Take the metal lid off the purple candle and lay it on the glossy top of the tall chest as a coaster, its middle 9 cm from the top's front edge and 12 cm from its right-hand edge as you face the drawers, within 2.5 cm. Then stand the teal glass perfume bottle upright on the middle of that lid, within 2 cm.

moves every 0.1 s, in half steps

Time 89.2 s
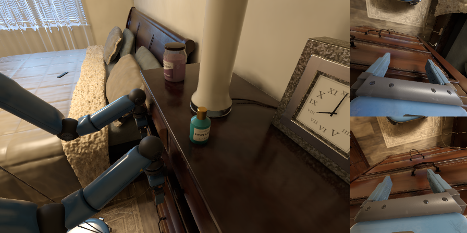C537 R480654342500600500465500594094e417621298 L457654416500600500465500594094e385621389

R499502498 L499500498
L497494499502500496500
R497500499 L496486501505500489500
L491474501506500481500
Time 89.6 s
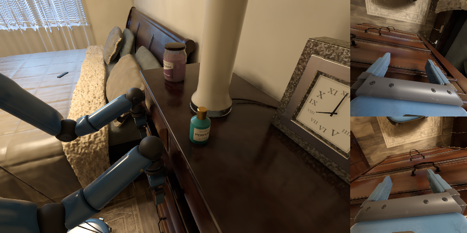C537 R480655342500600500465500594094e417621298 L457652416505600502465500594094e384622389

R497500499 L487462502508500476500
L486452500510500472500
L487444502512500468500
L488440503512500468500
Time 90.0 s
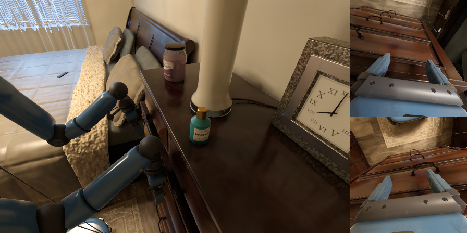C537 R480654342500600500465500594094e417621298 L454640417528595510465500594094e375626386

L489436502512500468500
L491432504512500468500
L492426506514500467500
L493416504514500467500
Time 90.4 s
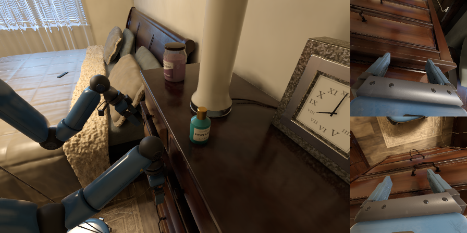C537 R480654342500600500465500594094e417621298 L452624418551584519465500594094e368629384

L496408505512500468500
L501400509512502468500
L507396510512502468500
L512396511510500469500
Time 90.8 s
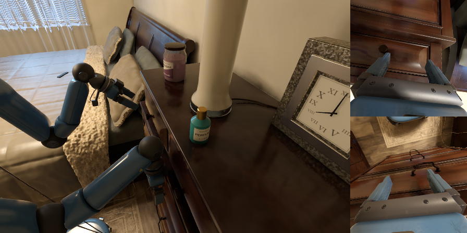C537 R480654342500600500465500594094e417621298 L453601420570567525466500594094e369628386

L521396513510498472500
L529398514509498474500
L535402515509498477500
L540406519508498483500
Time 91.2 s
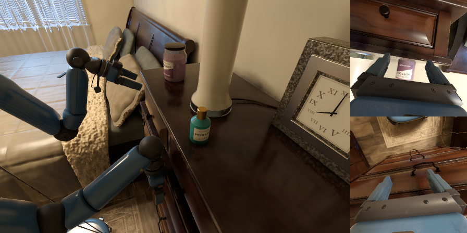C537 R480654342500600500465500594094e417621298 L459581423580553530465500594094e380623391

L545408520507498488500
L548412521503498493500
L551414521499498498500
L551420521498496504500
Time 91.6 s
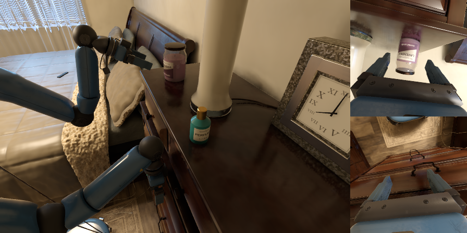C537 R480654342500600500465500594094e417621298 L471559428581548532463500593094e398610399

L550428520497496507500
L545440516497498507500
L537456516499498506500
L525474512499498503500
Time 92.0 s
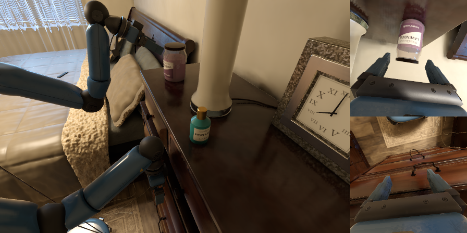C537 R480654342500600500465500594094e417621298 L481547432578553533461500592094e412594403

L514488507
L507496503500500500500
hold
hold
hold
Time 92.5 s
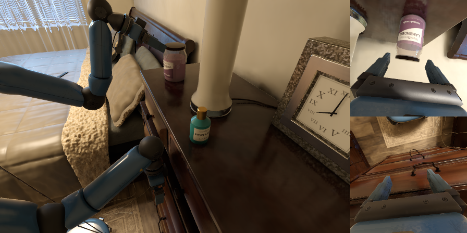C537 R480654342500600500465500594094e417621298 L483546433578554533461500592094e413591404

hold
hold
L496502498
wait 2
L500502500498500501500
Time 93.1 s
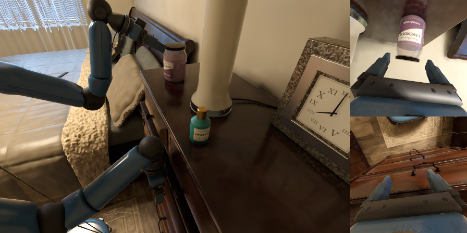C537 R480654342500600500465500594094e417621298 L483546433578553533461500592094e413591403

L513504505497500507500
L529506514497500509500
L545506520497500509500
L556504525497500507500
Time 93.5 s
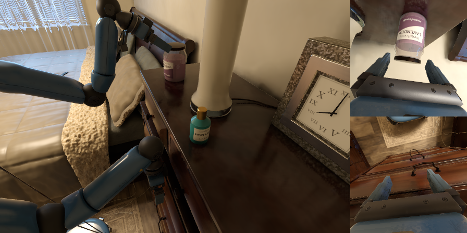C537 R480654342500600500465500594094e417621298 L489547436574559531461500592094e416586405

L549504522
L538502517
L525498512
L513498505
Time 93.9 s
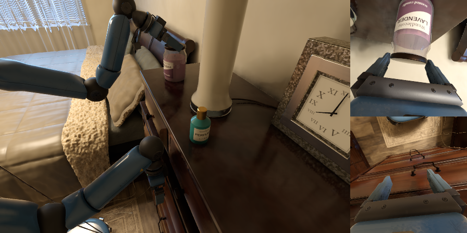C537 R481655342500600500465500594094e417621298 L499548440573560531461500592094e418582406

L506498501
L500500500500500500500
hold
L497502499500500500481
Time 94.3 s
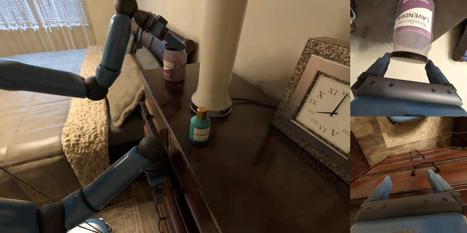C537 R480654342500600500465500594094e417621298 L500547441573560531461500592094e418581406

hold
hold
hold
hold
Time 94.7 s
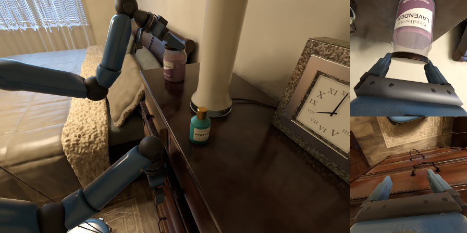C537 R480654342500600500465500594094e417621298 L500548441573560531461500592088e418581406

hold
L497498499
L497492499
L496484498
L496474498
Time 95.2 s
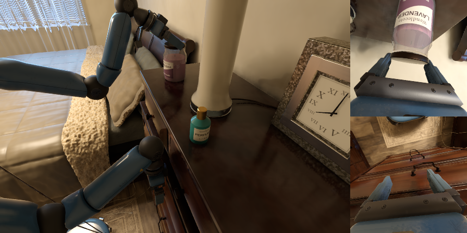C537 R480654342500600500465500594094e417621298 L500546441573560531461500592088e419580406

L498468497
L498478497
hold
L497498499
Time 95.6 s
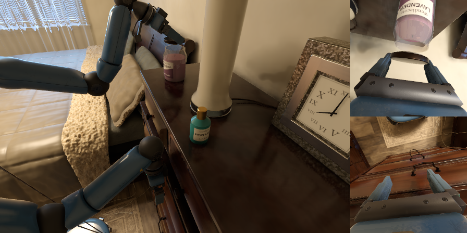C537 R480654342500600500465500594094e417621298 L500541440573560531461500592088e420576407

hold
hold
hold
L494500477501502497500
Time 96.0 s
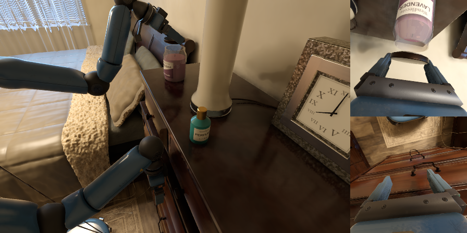C537 R480654342500600500465500594094e417621298 L500541440574560531461500592088e420576407

L493500454501506497500
L492500431501508497500
L489500416502510496500
L489500401502512496500
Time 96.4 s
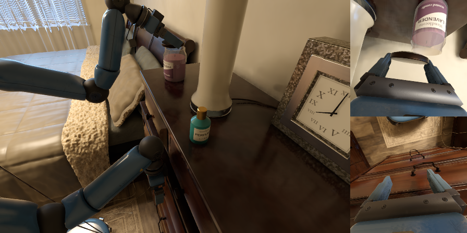C537 R480654342500600500465500594094e417621298 L499541427577558527466500594088e421580400

L490500396502514496500
L491500395501514494500
L491500395499514496500
L494500395501514497500
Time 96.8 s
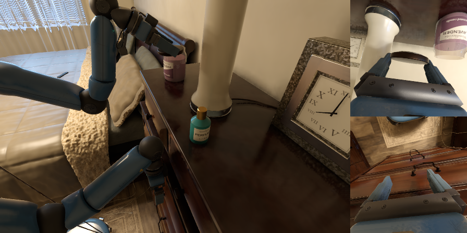C537 R480654342500600500465500594094e417621298 L497541404581555519476500597088e422584388

L498500395501516497500
L502502392501516497500
L505502393501514497500
L510502394500514500500
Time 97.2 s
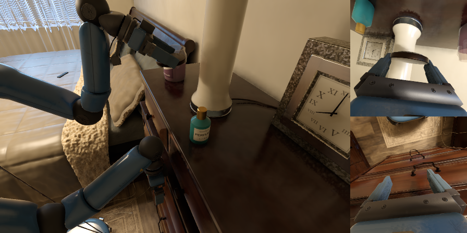C537 R480654342500600500465500594094e417621298 L498541378584553509489500599088e422586374

L516502395500516500500
L520504397500516500500
L523506399500514500500
L529508400500514500500
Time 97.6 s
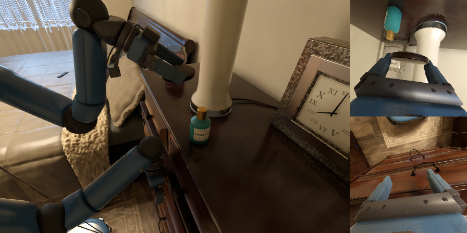C537 R480654342500600500465500594094e417621298 L503542355584554500500500600088e422585361

L532512401498516501500
L537516405499516503500
L542520409499516503500
L547526412499514503500
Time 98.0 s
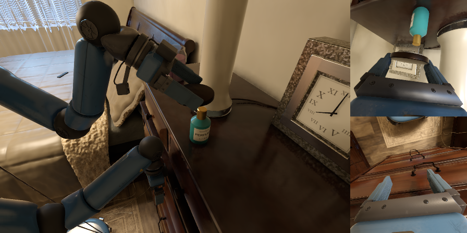C537 R480654342500600500465500594094e417621298 L511545336583556491510500599088e422581352

L549530416501514502500
L551538419501516502500
L553544425498516501500
L553550432498514501500
